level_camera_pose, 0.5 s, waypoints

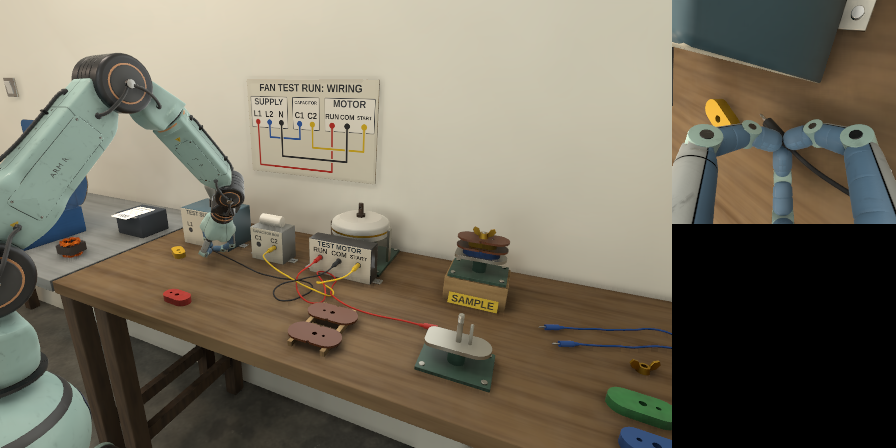R -363 462 1048, -39 84 38, 60 54 -59, 5, tips 0 -11 130, 9 4 132, -10 4 131. Base. Camera 489, 0 34 94, 100 -1 0
R409615512461584538560554441005t500500500i500500500m500500500 B500500500

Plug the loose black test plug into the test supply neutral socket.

R406605509471580552517558420000t500507497i487494490m513494491
